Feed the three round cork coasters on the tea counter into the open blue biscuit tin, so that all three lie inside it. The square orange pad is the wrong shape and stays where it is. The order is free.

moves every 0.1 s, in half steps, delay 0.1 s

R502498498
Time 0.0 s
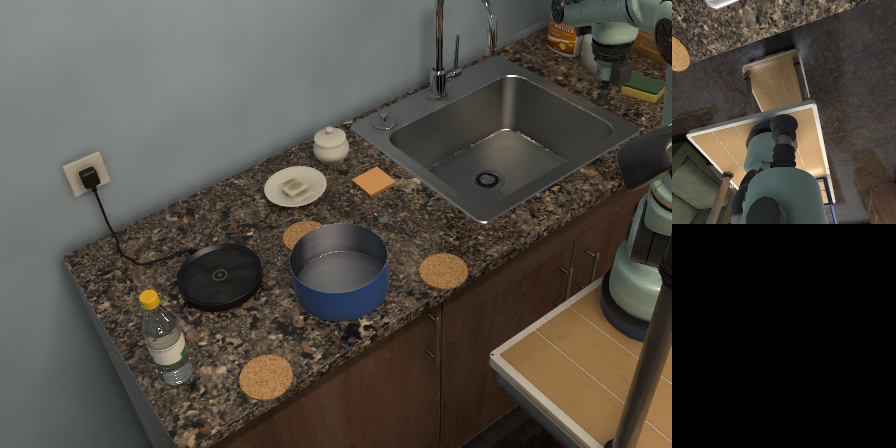C542 R608693539500600500585500552040e603611452

R487504499500494500500
R467514501500484500500
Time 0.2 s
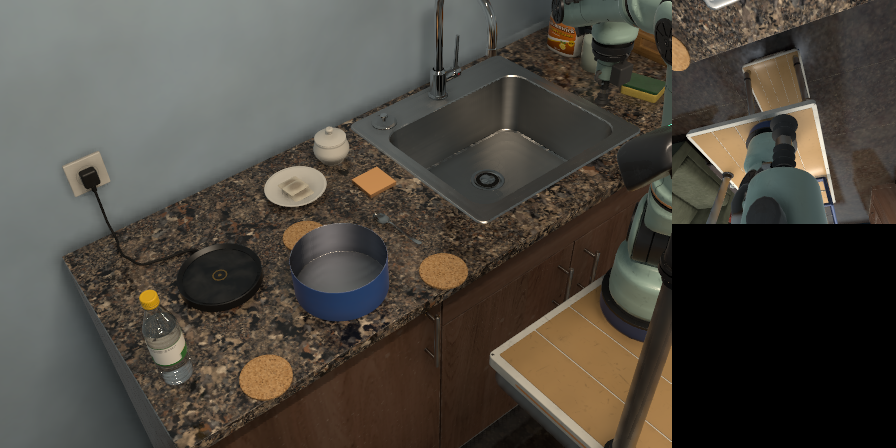C542 R605694539500600500584500555040e603611452

R449524501500476500500
R433532501500470500500
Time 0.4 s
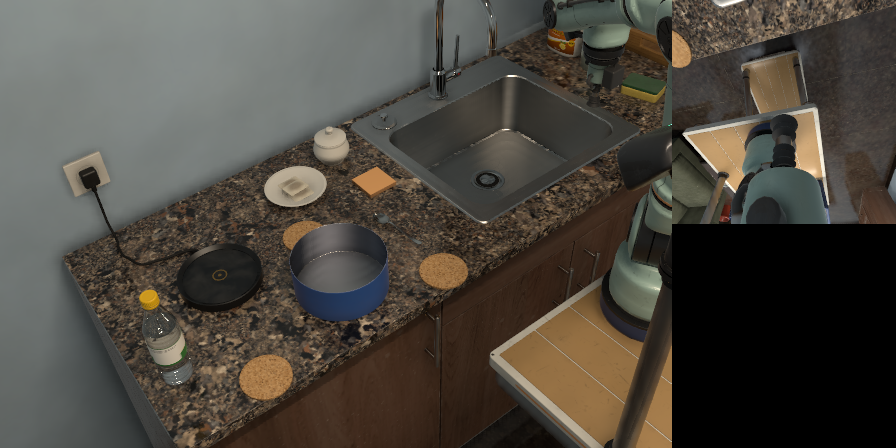C542 R599698540500600500578500563040e605610454

R426536499500466502500
R423536495502464502500
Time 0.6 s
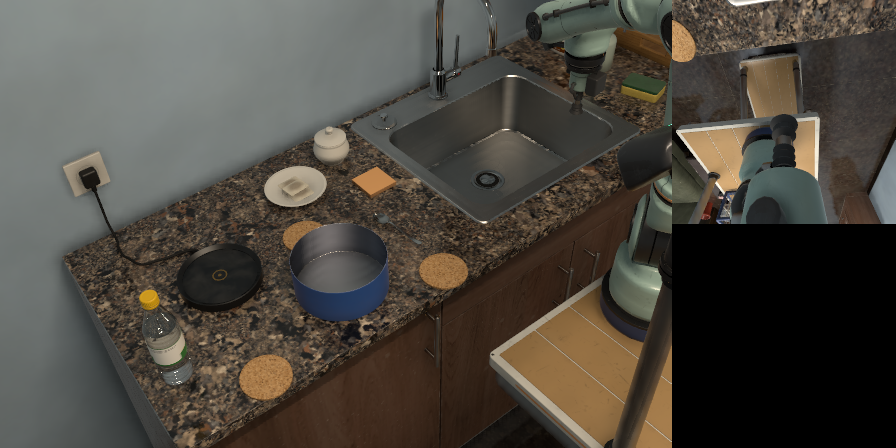C542 R591702540500600500568500573040e607609457

R424536489502462500500
R425536486500464500500
